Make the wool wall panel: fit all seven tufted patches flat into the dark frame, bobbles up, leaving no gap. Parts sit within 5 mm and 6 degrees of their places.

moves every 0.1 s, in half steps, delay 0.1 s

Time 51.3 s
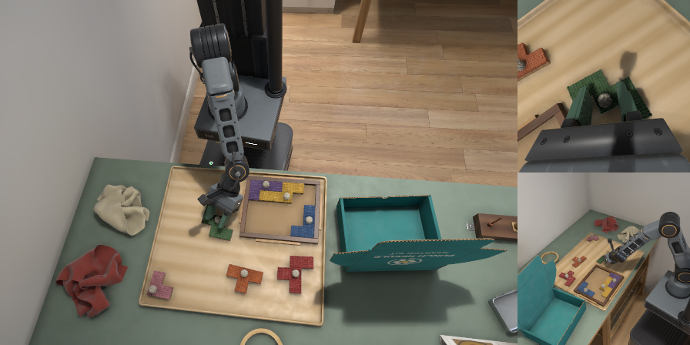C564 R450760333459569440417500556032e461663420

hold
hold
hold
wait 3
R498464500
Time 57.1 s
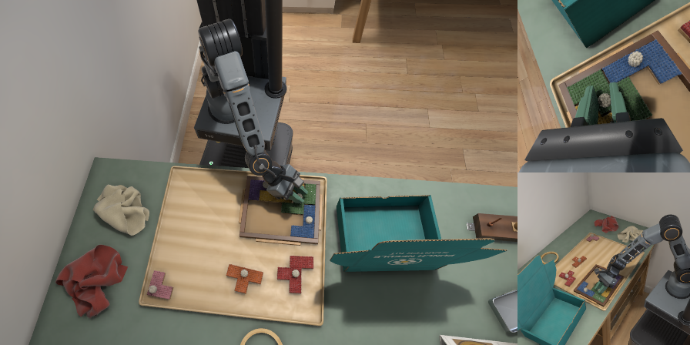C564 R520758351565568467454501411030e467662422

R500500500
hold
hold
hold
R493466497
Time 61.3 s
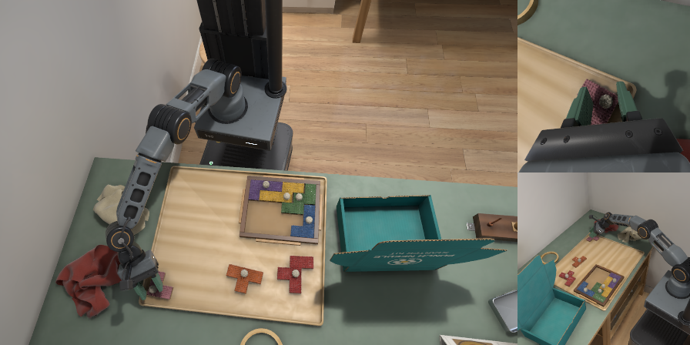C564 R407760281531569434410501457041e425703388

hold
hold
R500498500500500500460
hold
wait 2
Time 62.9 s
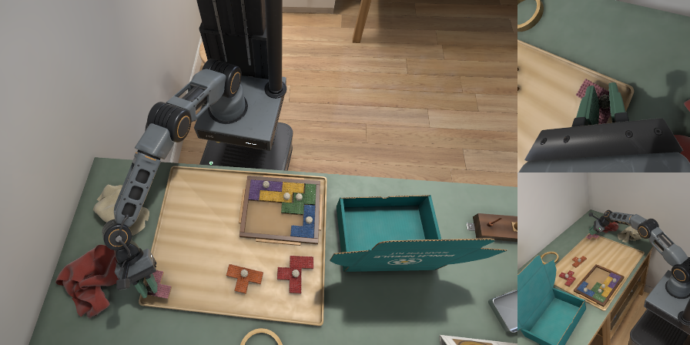C564 R407750281531568433409501459020e427696391

R542444531495524487500
R553470541500528484500
R555490545501532485500
R556498547501534487500
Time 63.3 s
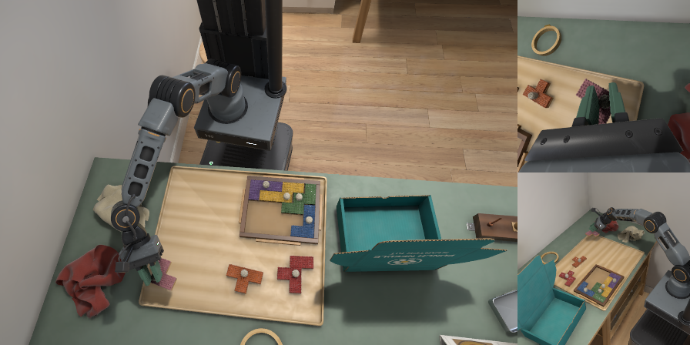C564 R417739289523563426403510478020e436678402

R556500547501534487500
R554500545500534490500
R554502545500534492500
R552502548501536494500
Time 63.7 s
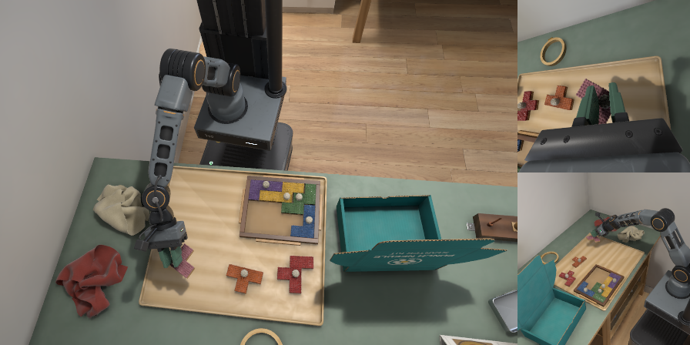C564 R429739299508562422402518505020e445668412

R552502548501536496500
R554500547501536496500
R554502549501536498500
R555504551504536499500
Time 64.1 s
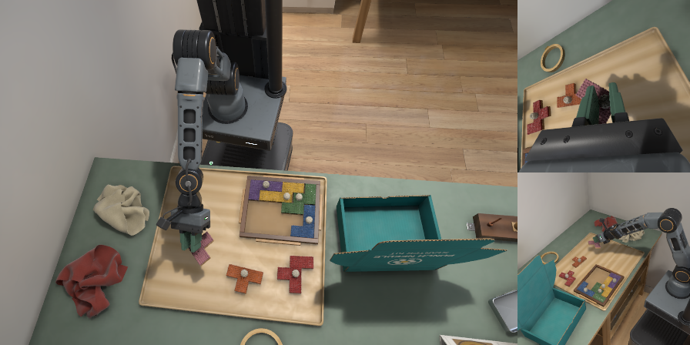C564 R441739310488562422408522532020e453662421

R557504552504536501500
R560502554504536501500
R562502555504536501500
R565502559507536503500
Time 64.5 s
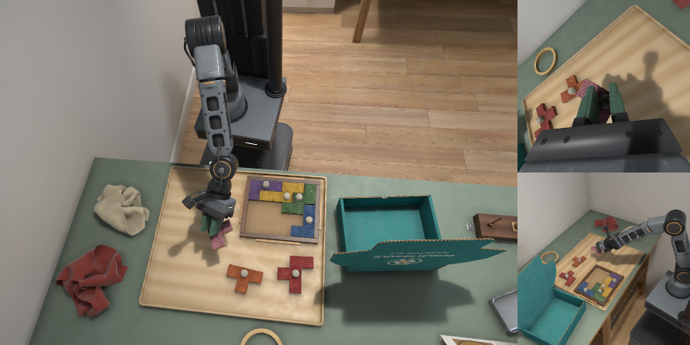C564 R454739322466564431420520557020e460660427

R570502562511534502500
R572504563513534503500
R572512563513532505500
R569524558516528507500
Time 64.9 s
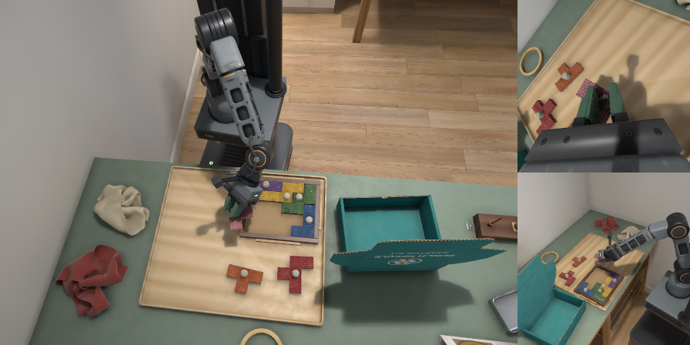C564 R469740337448567447438513577020e467660428

R549542542518522508500
R525556521516518509500
R510550506509510504500
R504536501
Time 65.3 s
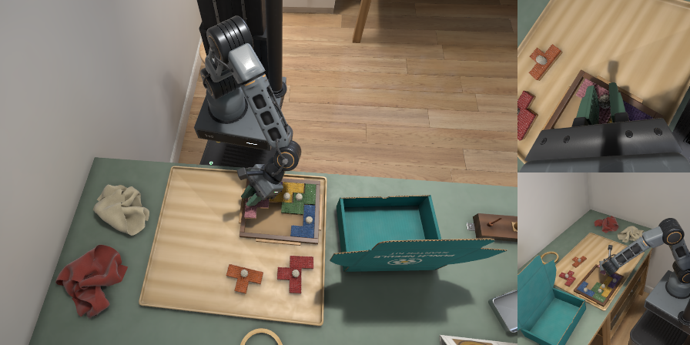C564 R478750345436568464451499587020e475665421

R500516500500500500500
R500506498
hold
hold
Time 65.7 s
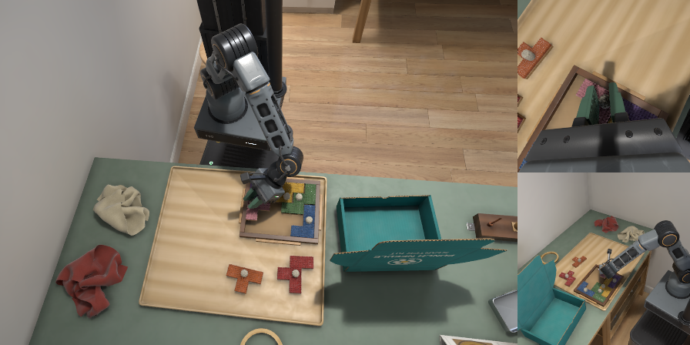C564 R478753345436568465451499587020e476666420

hold
R500502500
R500508500
R500512500
R500512500
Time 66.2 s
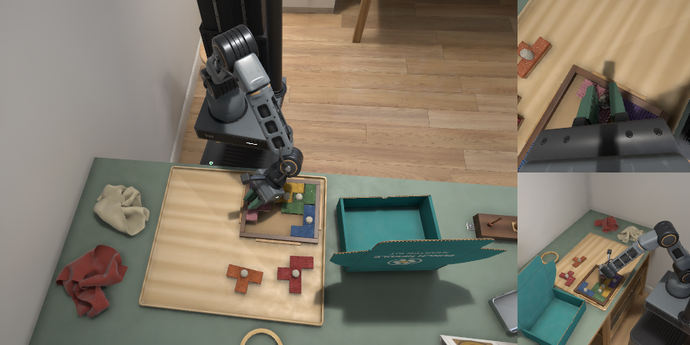C564 R478754345436568465451499587020e476666419

R500512500
R500514502
R497514505
R495510505
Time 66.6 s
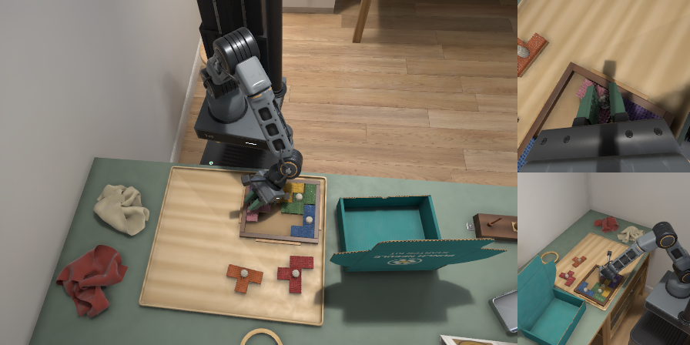C564 R478757345436568465451499587020e477667418

R497506503
R498504500
R500504500
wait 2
R500504500502500500510
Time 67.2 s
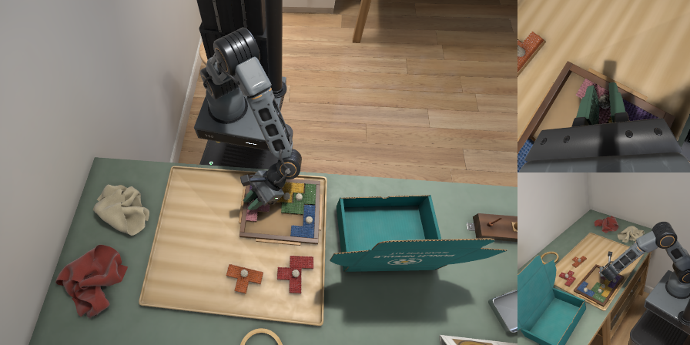C564 R477758346436568465451499587020e477667418

hold
hold
hold
hold
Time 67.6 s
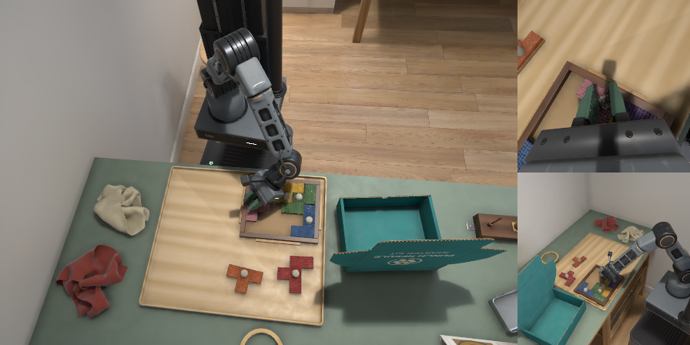C564 R477759346436569465451498587030e477667418

hold
hold
hold
R499466494
R496436484498500500511
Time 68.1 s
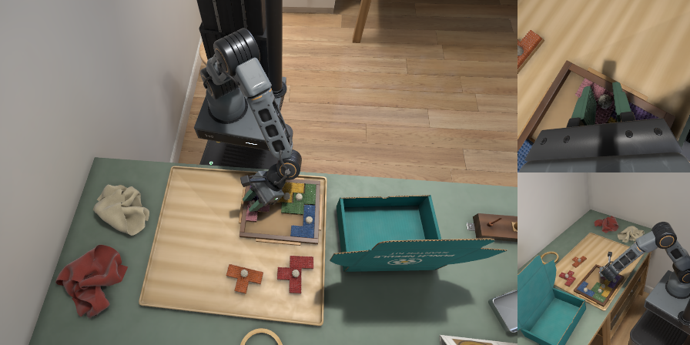C564 R477756345436569465451498587030e476667419

R494438454498502500500
R490460420
R488482402499504502500
R487492400
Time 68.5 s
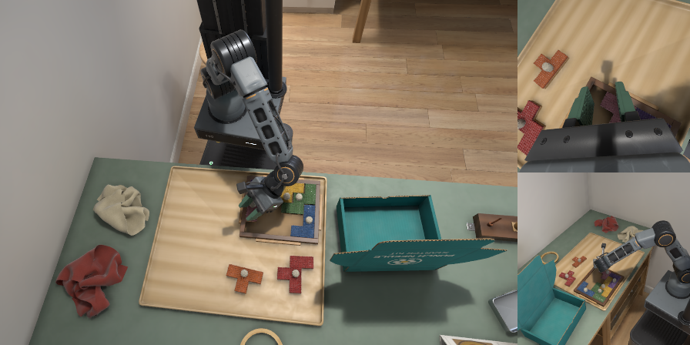C564 R475746330435568466453499588041e475670413

R488498396499504502500
R486500396497504505500
R487500398497502505500
R488500404497502503500
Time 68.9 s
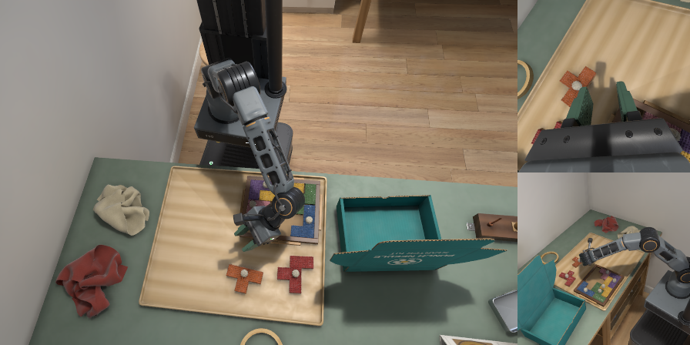C564 R473746307433566467455499589041e477683398

R491508416
R493516432499502502500
R496524458
R498528482498500500500
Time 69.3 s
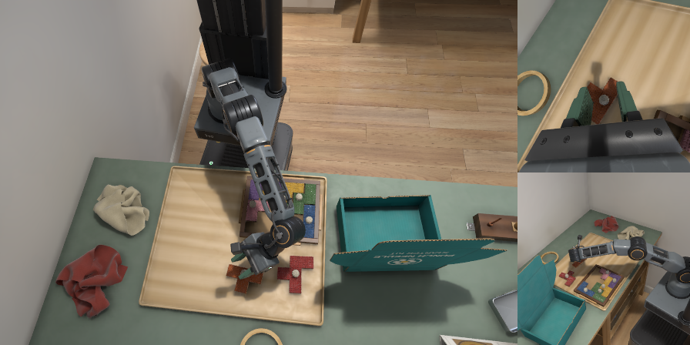C564 R471749293431565468457499590041e479700387

R499518494
hold
hold
hold
R500518500
